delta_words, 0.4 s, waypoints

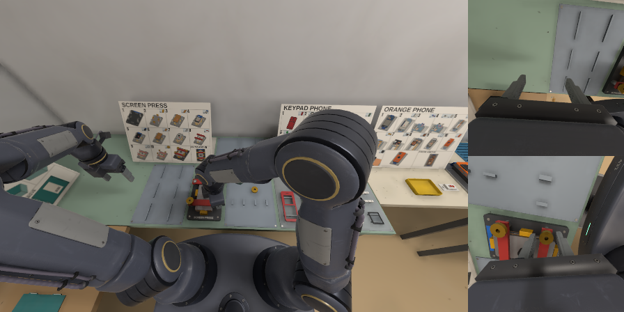R -64 600 246, 1 100 0, 23 0 -97, 41. L -441 524 304, 0 100 -1, 100 0 -4, 82. Base. Camera 665, 0 79 62, 100 0 0

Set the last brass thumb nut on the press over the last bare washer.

R right 49 up 13 away 22 ccw 20 L right 0 B500500500
